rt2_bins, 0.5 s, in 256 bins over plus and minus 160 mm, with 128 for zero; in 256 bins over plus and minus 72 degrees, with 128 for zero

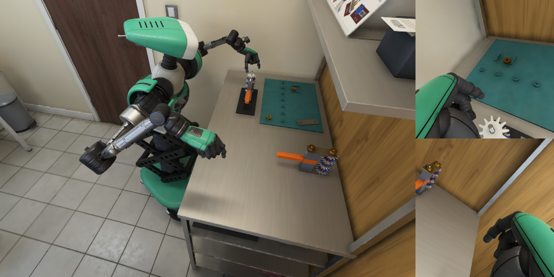R 414 -404 253, 31 1 -95, 95 0 31, 39, tips 15 10 125, 16 84 126, 7 44 74, -10 40 66, -21 39 59. L 438 380 181, 30 -26 -92, -64 -77 1, 54, tips 15 0 124, 15 -96 127, 6 -44 74, -10 -40 66, -22 -39 59. Base. Camera 542 -860 815, -21 67 -71, 96 30 -1

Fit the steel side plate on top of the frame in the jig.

0 128 128 128 128 128 128 150 128 128 128 128 128 128 128 128 128 128 128 128 128 128 128 141 129 159 128 128 143 168 128 120 117 128 138 116 128 128 128 128 128 128 128 128 128 128 128 128
